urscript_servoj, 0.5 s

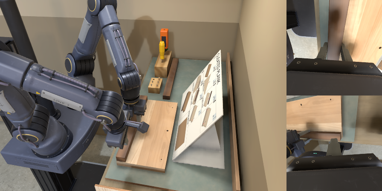R joints -13 11 -13 110 1 59 -1, 393 -186 166, 0 32 -95, 0 -95 -32, 0. L joints -35 38 -2 112 -22 43 141, 364 10 56, 0 -1 -100, 100 0 0, 36. Torso joints 522. Base. Camera 618 -713 798, -21 76 -61, 97 23 -6
servoj([-0.2246, 0.1915, -0.2347, 1.9174, 0.0182, 1.0369, -0.0115]) # right
rq_move(255) # right
servoj([-0.6122, 0.6584, -0.0332, 1.9587, -0.3892, 0.7582, 2.4673]) # left
rq_move(173) # left
set_torso([0.522])
set_base([0.000, 0.000, 0.0000])

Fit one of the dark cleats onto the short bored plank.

servoj([-0.1871, 0.2153, -0.2470, 1.9791, 0.0290, 0.9512, -0.0673]) # right
rq_move(252) # right
servoj([-0.6163, 0.6588, -0.0367, 1.9625, -0.3932, 0.7528, 2.4742]) # left
rq_move(135) # left
set_base([0.000, 0.000, -0.0002])
